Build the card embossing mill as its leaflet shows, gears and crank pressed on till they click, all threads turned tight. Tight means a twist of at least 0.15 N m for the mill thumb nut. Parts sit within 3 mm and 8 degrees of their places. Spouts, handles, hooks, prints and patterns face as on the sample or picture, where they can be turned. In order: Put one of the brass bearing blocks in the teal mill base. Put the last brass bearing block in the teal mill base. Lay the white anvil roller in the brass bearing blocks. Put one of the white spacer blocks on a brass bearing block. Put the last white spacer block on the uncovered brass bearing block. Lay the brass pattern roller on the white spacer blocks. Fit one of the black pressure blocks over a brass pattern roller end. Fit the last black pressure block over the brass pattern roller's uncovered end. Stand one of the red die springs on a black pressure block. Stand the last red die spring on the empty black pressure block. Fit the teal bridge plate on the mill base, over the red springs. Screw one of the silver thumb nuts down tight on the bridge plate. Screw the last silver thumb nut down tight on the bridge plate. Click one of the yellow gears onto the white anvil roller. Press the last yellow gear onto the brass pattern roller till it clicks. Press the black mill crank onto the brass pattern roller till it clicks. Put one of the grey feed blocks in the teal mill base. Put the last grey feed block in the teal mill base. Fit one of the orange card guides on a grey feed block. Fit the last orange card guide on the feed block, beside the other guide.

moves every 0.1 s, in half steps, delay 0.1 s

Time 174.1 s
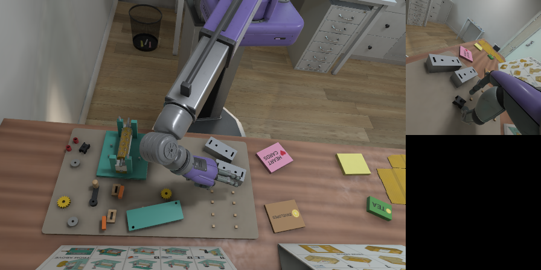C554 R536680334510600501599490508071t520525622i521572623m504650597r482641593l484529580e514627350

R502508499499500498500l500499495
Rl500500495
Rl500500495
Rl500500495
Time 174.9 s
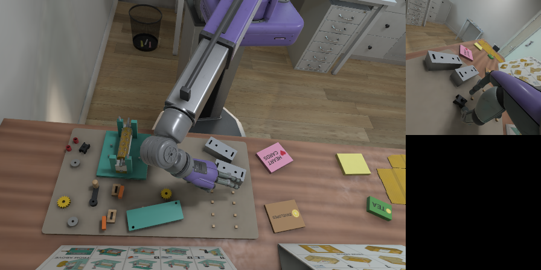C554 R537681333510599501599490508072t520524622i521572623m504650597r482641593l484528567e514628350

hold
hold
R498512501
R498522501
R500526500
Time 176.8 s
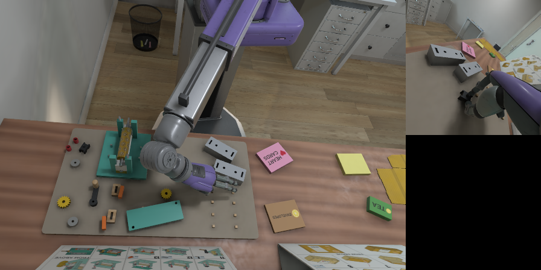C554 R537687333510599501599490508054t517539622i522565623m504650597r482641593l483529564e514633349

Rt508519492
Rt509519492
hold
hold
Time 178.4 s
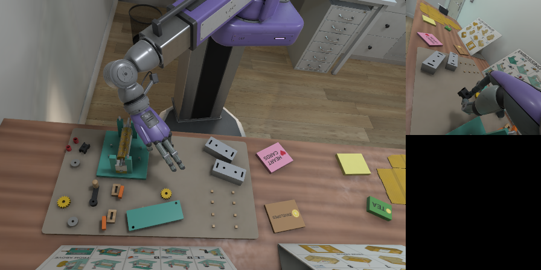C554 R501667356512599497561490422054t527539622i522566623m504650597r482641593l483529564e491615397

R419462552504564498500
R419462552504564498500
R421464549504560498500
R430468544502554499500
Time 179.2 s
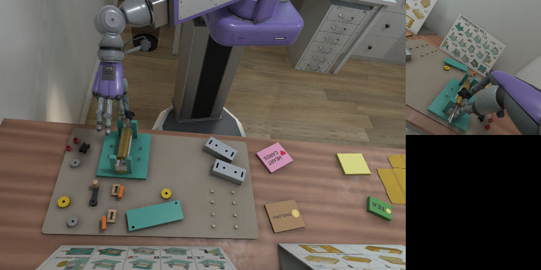C554 R474657372513599491495492400054t527539622i522566623m504650597r482641593l483529564e486607419

R500500500501500502500
hold
hold
R502502499498494501500
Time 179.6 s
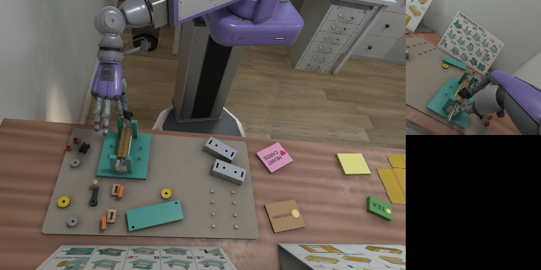C554 R474658372512599492495492400054t527539622i522566623m504650597r482641593l483529564e486607418

R500504500498488501500
R500506500499486503500
R499506498499486503500
R499504498498484501500
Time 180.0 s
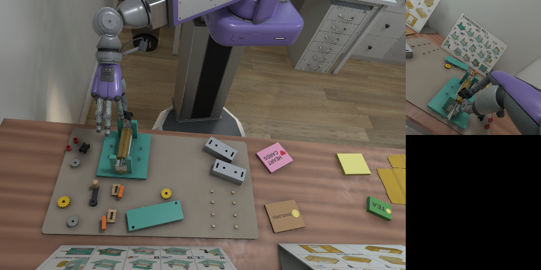C554 R474659372511599492503491400054t527539622i522566623m504650597r482641593l483529564e484609418

R499504498498484501500
R500506500500486500500
R500506500501486502500
R499506498499486503500
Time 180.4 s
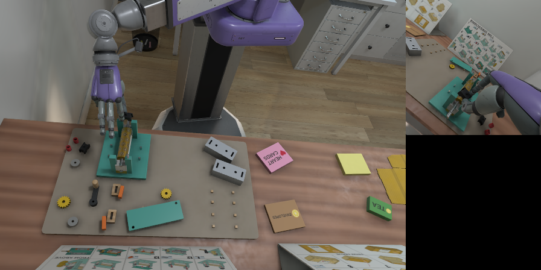C554 R474660372512599492512491401054t527539622i522566623m504650597r482641593l483529564e481609417

R499506498498486501500
R500506500498486501500
R500506500499486503500
R500506500501488502500
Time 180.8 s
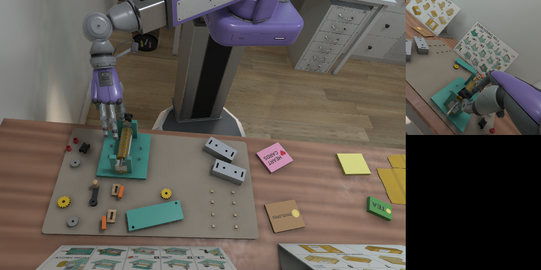C554 R473661372511599492524490403054t527539622i522566623m504650597r482641593l483529564e478611415

R500508500501490502500
R500506500500496504500
R502504499500498509500
R502498499499500498500
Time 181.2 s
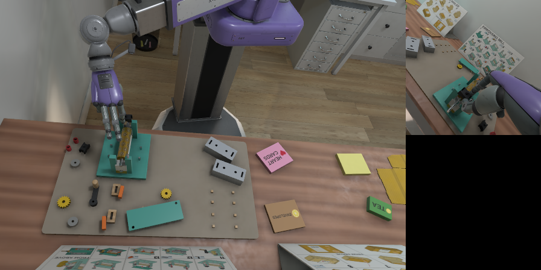C554 R473663372509599493529491405054t527539622i522566623m504650597r482641593l483529564e478612414

R500498500
hold
hold
hold
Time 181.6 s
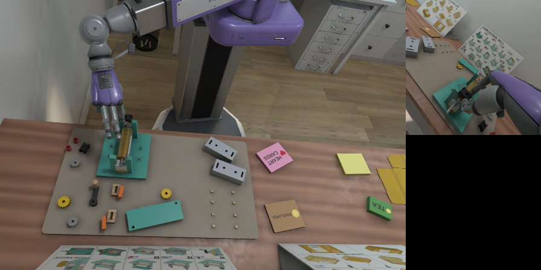C554 R473663372510599493529490405054t528539622i522566623m504650597r482641593l483529564e477612414

hold
hold
R500496500
hold
R503496501
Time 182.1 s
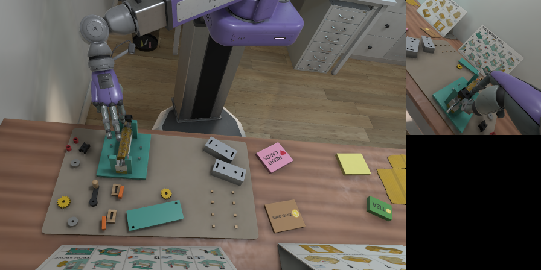C554 R473662372510599493529490405054t528539622i522565623m504650597r482641593l483529564e477612414

hold
hold
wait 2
R499500498500498500500
R498504496502496499500
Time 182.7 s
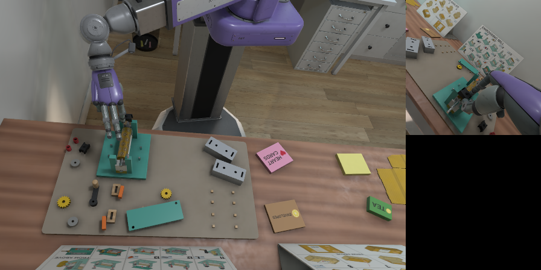C554 R473662372510599493529490405054t528539622i522565623m504650597r482641593l483529564e477611414

R500506496501496502500
R501504497501498506500
R503502501499498512500
R504502500500500513500
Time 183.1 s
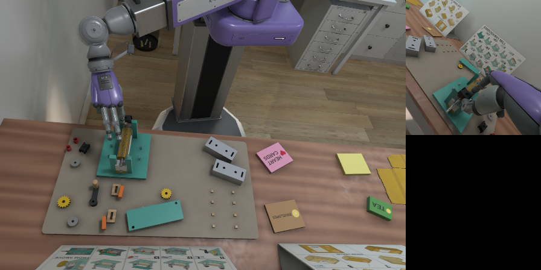C554 R473663371509599494531491405054t528539622i522565623m504650597r482641593l483529564e477612413

R504506500500500513500
R504508500501500511500
R503508501
R501508502499500503500
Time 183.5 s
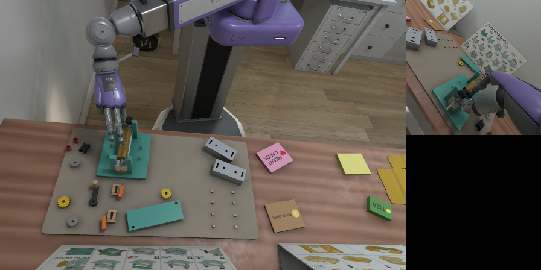C554 R474665371500600494532494406054t528539622i522565623m504650597r482641593l483529564e481612414

R500510500
R500510500
R500510500
R500510500
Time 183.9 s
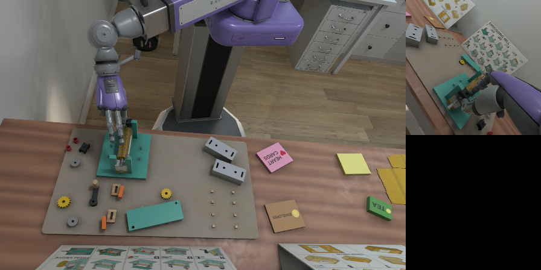C554 R473667371499600493533494406054t528539622i522566623m504650597r482641593l483529564e481614414

R500512500
R502512499
R501508502
R500500500t496520492
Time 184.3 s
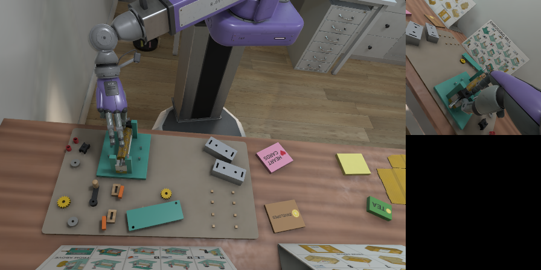C554 R473669371499600493532494406054t528539622i522565623m504650597r482641593l483529564e481615414

Rt494520492
Rt491520492
Rt490521491
R500500500t490521491
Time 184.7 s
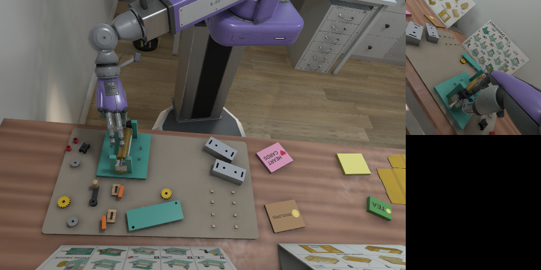C554 R474669371499600493532494406054t525539622i522566623m504650597r482641593l483529564e481615414

Rt490522490i499479494
hold
Rt497492500i499503500
Rt500482500i497507500
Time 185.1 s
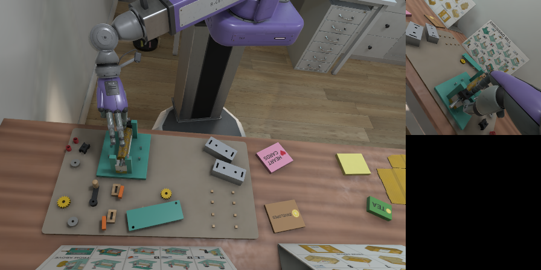C554 R474669371499600493532494406054t523539622i522567623m504650597r482641593l483529564e482615414

Rt501483501i496509500
Rt502487500i496508499
Rt498495500i499501500
Ri502495500
